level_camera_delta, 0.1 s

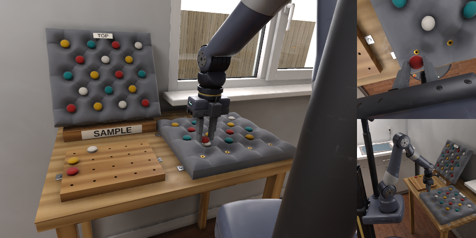R 92 283 581, -1 100 0, 93 1 37, 28. Base. Camera 359, 2 37 93, 100 -5 0

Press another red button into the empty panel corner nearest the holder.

R499500500500500500493 B500500500
